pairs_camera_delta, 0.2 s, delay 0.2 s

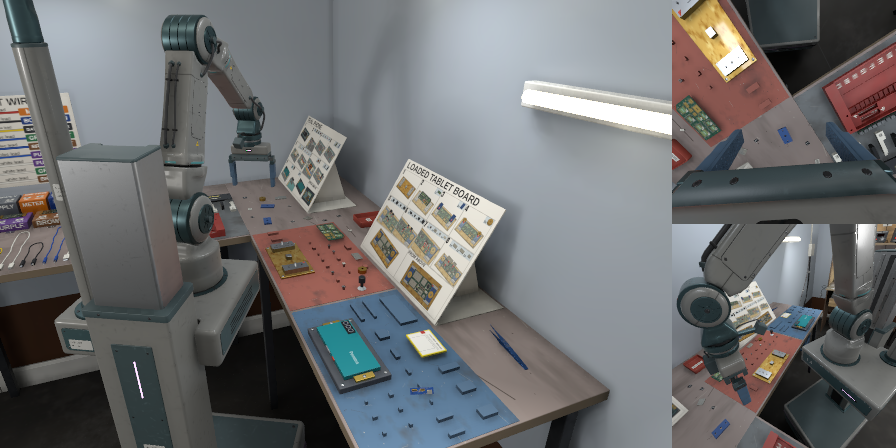R -255 -131 1409, 0 91 41, -99 -5 11, 110. Base. Camera 636, 0 -91 -41

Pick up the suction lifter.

position x=+15 y=+6 z=-13 | base forward=+0 left=+0 turn_left=-0.1
